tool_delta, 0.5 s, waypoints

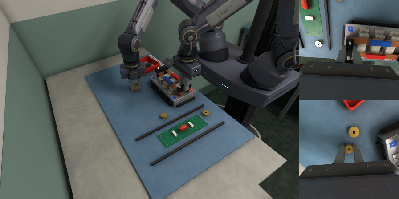R -100 528 659, 0 100 0, 99 0 13, 22. L 113 461 569, 0 100 0, -50 0 87, 17. Base. Camera 551, -4 68 73, 100 6 0

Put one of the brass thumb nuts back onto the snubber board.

R500500500500500500478 L499500501500500500513 B500500500
